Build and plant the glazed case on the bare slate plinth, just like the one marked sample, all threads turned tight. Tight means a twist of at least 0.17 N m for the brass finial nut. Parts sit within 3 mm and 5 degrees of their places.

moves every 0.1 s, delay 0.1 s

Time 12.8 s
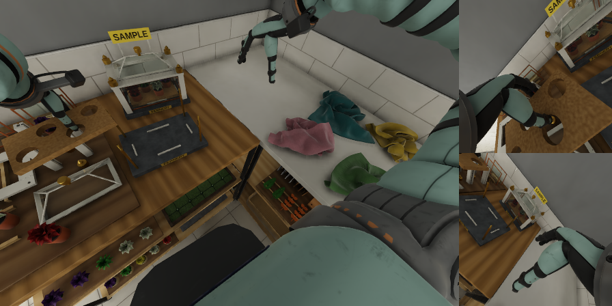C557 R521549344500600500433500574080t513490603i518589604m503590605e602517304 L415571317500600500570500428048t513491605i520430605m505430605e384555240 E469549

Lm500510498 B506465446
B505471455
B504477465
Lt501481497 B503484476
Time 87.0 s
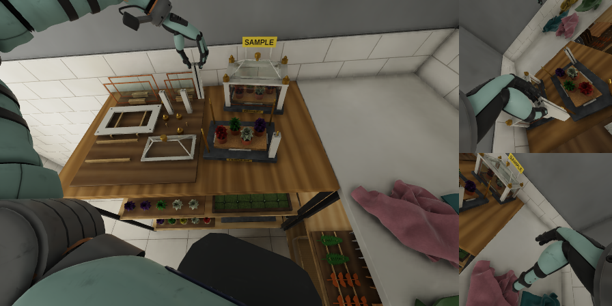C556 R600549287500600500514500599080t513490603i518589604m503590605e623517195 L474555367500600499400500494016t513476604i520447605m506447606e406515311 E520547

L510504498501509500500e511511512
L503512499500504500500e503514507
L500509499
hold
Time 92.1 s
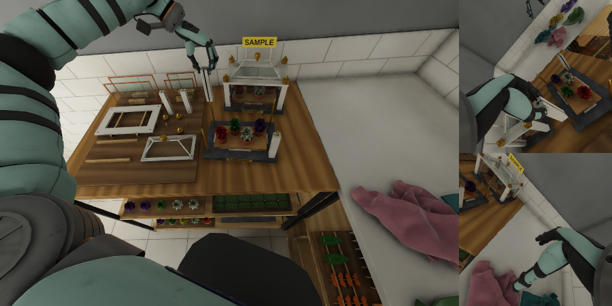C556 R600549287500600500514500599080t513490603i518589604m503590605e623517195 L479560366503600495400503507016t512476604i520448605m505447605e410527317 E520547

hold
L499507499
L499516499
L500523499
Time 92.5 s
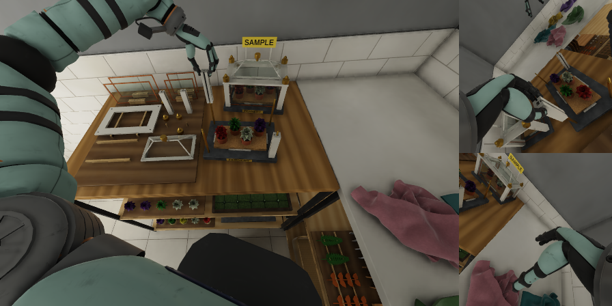C556 R600549287500600500514500599080t513490603i518589604m503590605e623517195 L479562367502600495400503507016t512476604i520448605m505447605e409528317 E520547

L500528499
L499534499
L499538498
L499535499
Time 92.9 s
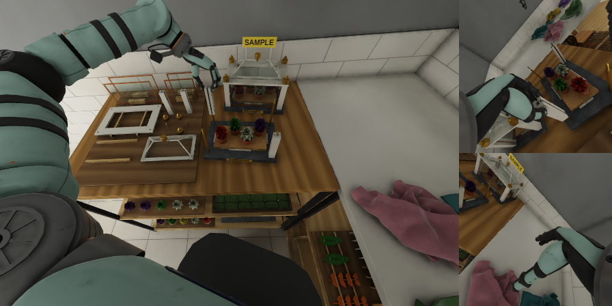C556 R600549287500600500514500599080t513490603i518589604m503590605e623517195 L479577366502600495400503507016t512476604i520448605m505447605e408533317 E520547

L500528499t501495500i500502500m500502500e502512503
L500520499t500498500i500501500m500501500e502507502
L500513499t500501500i500499500m500499500
L500505499
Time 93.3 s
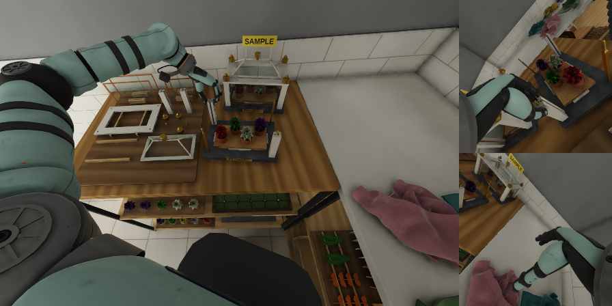C556 R600549287500600500514500599080t513490603i518589604m503590605e623517195 L479588366502600495400503507017t512477605i520447606m505447605e408538318 E520547

Lt500502500i500498500m500498500
Lt500503500i500497500m500497500
Lt500506500i500492500m500494500
Lt500505500m500494500
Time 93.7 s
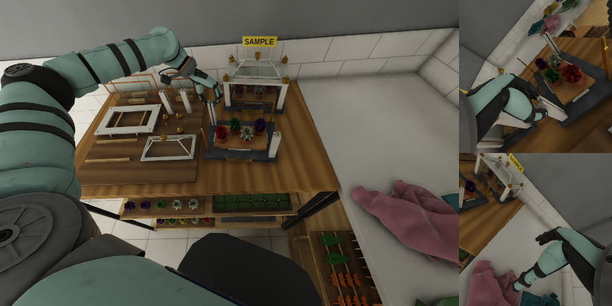C556 R600549287500600500514500599080t513490603i518589604m503590605e623517195 L479589366503600495400503507022t512479605i520445606m505444605e408539318 E520547

Lt501503500
hold
L499491499m500499500
L498482499
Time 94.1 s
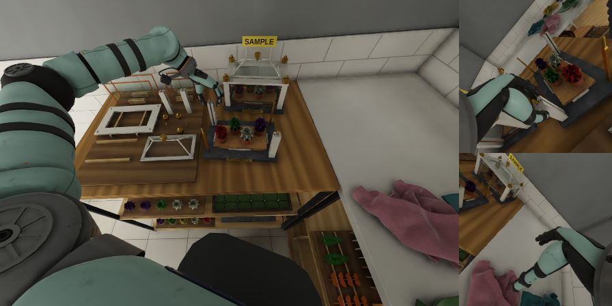C556 R600549287500600500514500599080t513490603i518589604m503590605e623517195 L479589366502600495400503507032t513483605i520438606m505439605e408539318 E520547

L493471499500499500500t500501500i500499500m500498500
L484463500500497500500
L471467501500495500500m500499500
L457477503501494501500
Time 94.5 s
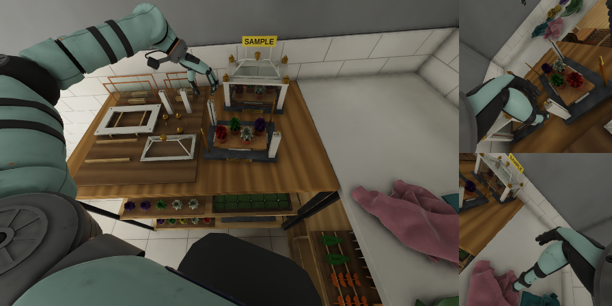C556 R600549287500600500514500599080t513490603i518589604m503590605e623517195 L474576367503600495400503503034t513484605i520438606m505437605e405534316 E520547

L450485504501493501500
L449491504501492501500e480491480
L449495504501492501500e482493482
L449497503501492501500e484495483
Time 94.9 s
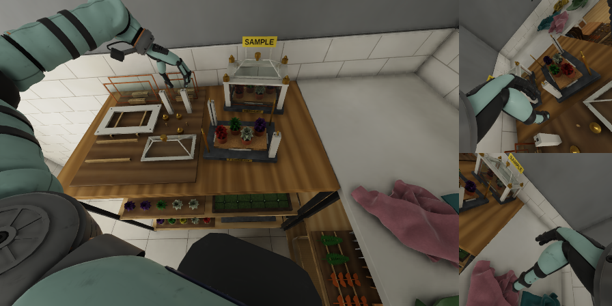C556 R600549287500600500514500599080t513490603i518589604m503590605e623517195 L452571369502600497400502492034t513484605i520437606m505437605e396530308 E520547

L449500504500492501500
L449503504501492501500
L449507504501492501500
L450508503501492501500
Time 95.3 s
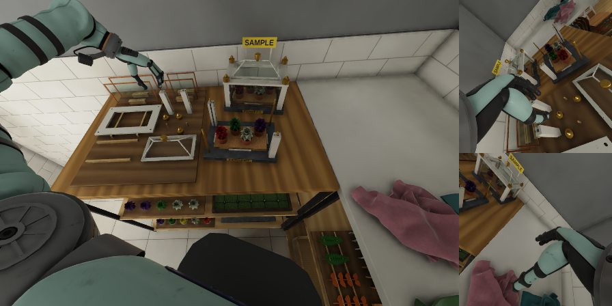C556 R600549288500600500514500599080t513490603i518589604m503590605e623517196 L429573372502600499402501480034t513484605i520437606m505437605e389529300 E520547

L453509503501492501500e493508494
L456509503501493501500e494515497
L464508502500494502500e497512500
L475505501500496501500e499508501
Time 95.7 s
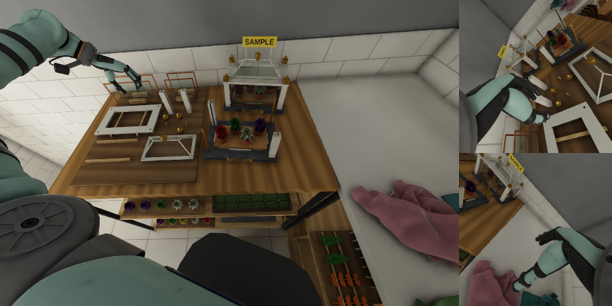C556 R600549287500600500514500599080t513490603i518589604m503590605e623517196 L409577373501600500405501469034t513484605i520437606m505437605e385532297 E520547

L487502500501498501500
hold
hold
hold
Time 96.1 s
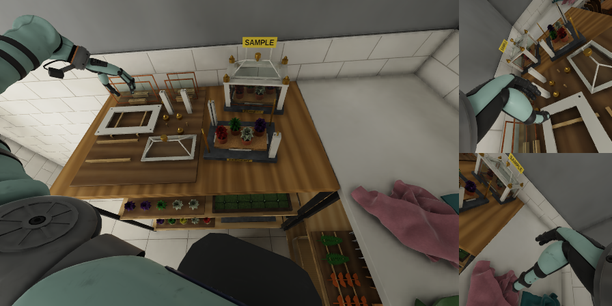C556 R600549288500600500514500599080t513490603i518589604m503590605e623517196 L403579374500600500406500466034t513484605i520437606m505437605e385534296 E520547

hold
hold
L501497499
hold
hold
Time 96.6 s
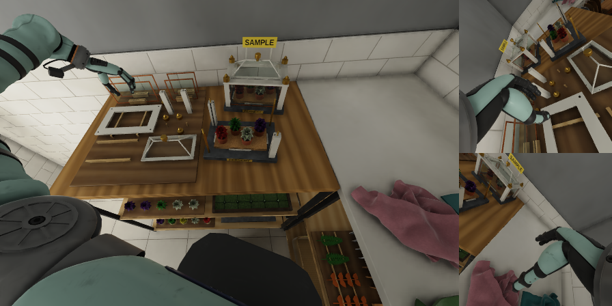C556 R600549288500600500514500599080t513490603i518589604m503590605e623517196 L404578374500600500406500466034t513484605i520437606m505437605e385534296 E520547

hold
B499501494
B496503480
B492506464
B488509450
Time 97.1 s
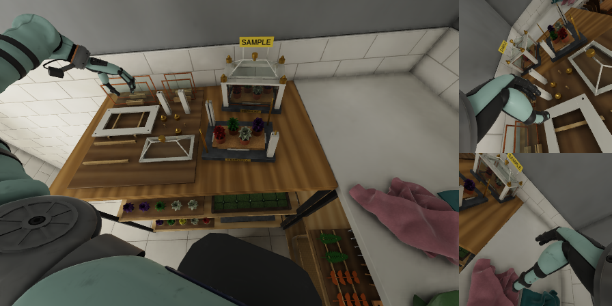C556 R600549287500600500514500599080t513490603i518589604m503590605e623517195 L404578374500600500406500466034t513484605i520437606m505437605e384534296 E520547

B487511441
B486512437
B486512438
B488510445
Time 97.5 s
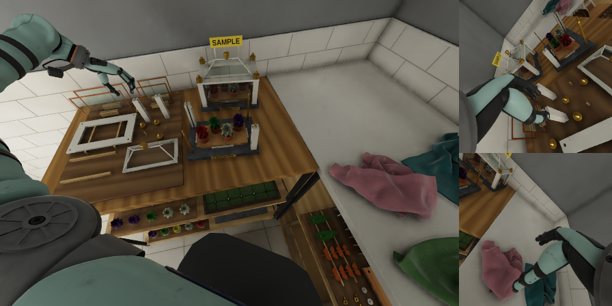C556 R600549287500600500514500599080t513490603i518589604m503590605e623517196 L404578374500600500406500466034t513484605i520437606m505437605e385534297 E520547

B491508457
B494505472
hold
hold
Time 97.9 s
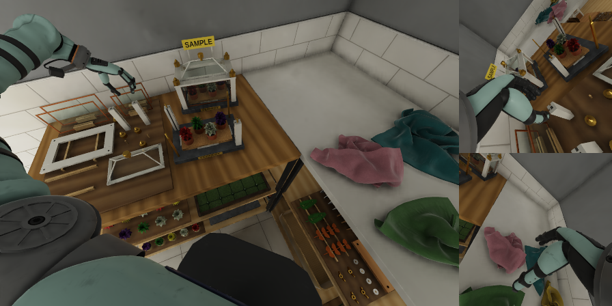C556 R601549288500600500514500599080t513490603i518589604m503590605e624517196 L404578374500600500406500466034t513484605i520437606m505437605e385534297 E520547

hold
hold
hold
hold
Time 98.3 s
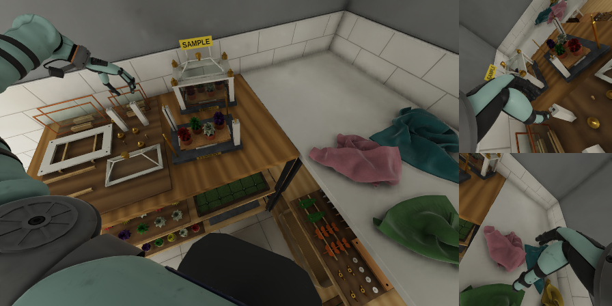C556 R600549288500600500514500599080t513490603i518589604m503590605e623517195 L404578374500600500406500466034t513484605i520437606m505437605e385534296 E520547

hold
hold
hold
hold
hold
